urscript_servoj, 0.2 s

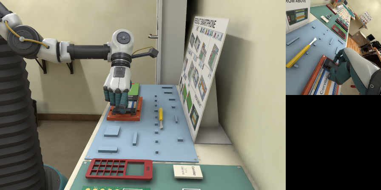R joints 31 22 56 -17 -98 102, 444 -530 844, -1 0 -100, -45 -89 0, 11, tips 18 29 106, 18 64 108, 6 45 66, -10 42 58, -22 41 53. Torso joints 398. Base. Camera 243 -1160 1132, 36 87 -34, 92 -39 0
servoj([0.5400, 0.3849, 0.9811, -0.3012, -1.7042, 1.7876])
rq_move(227)
set_thumb([0.018, 0.029, 0.106])
set_index([0.018, 0.064, 0.108])
set_middle([0.006, 0.045, 0.066])
set_ring([-0.010, 0.042, 0.058])
set_little([-0.022, 0.041, 0.053])
set_torso([0.398])
set_base([0.000, 0.000, 0.0000])

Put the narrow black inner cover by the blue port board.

servoj([0.5366, 0.3711, 0.9742, -0.3412, -1.6891, 1.7593])
rq_move(237)
set_thumb([0.017, 0.030, 0.105])
set_index([0.019, 0.060, 0.106])
set_middle([0.006, 0.044, 0.066])
set_ring([-0.010, 0.041, 0.059])
set_little([-0.021, 0.041, 0.053])
set_base([0.000, 0.000, 0.0004])
